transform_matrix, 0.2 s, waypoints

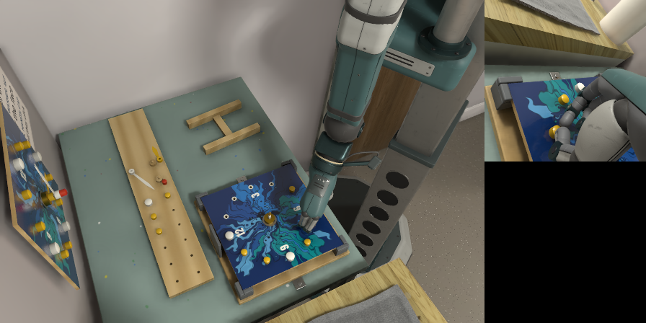R 8 430 49, 0 0 -100, -9 100 0, 0, tips 17 37 106, 19 54 108, 6 44 74. Base. Camera -119 861 840, 35 -48 -80, -81 -59 -1
matrix: -0.996 -0.090 0.003 0.008 -0.090 0.996 0.003 0.430 -0.003 0.002 -1.000 0.049; gripper: 0.000; thumb: 0.017 0.037 0.106; index: 0.019 0.054 0.108; middle: 0.006 0.044 0.074
base: 0.000 0.000 0.000

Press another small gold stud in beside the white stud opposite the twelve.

matrix: -0.996 -0.089 0.000 0.008 -0.089 0.996 0.002 0.430 0.000 0.002 -1.000 0.049; index: 0.019 0.052 0.108; middle: 0.006 0.044 0.075
